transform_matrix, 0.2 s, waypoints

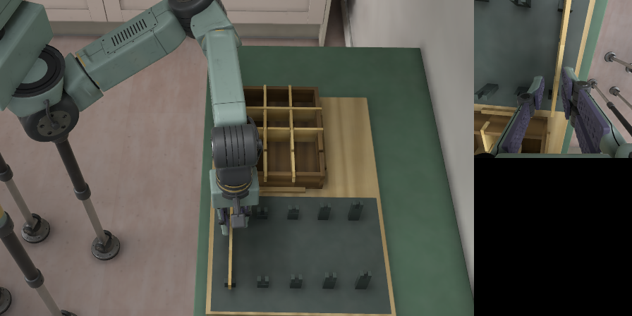R 647 -82 92, 0 0 -100, -93 -38 0, 24. Camera 821 -640 1147, -16 55 -82, 96 29 0
matrix: 0.379 -0.925 0.002 0.647 -0.925 -0.379 0.002 -0.082 -0.001 -0.003 -1.000 0.092; gripper: 0.024

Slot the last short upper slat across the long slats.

matrix: 0.279 -0.960 0.004 0.648 -0.960 -0.279 -0.003 -0.104 0.004 -0.003 -1.000 0.064
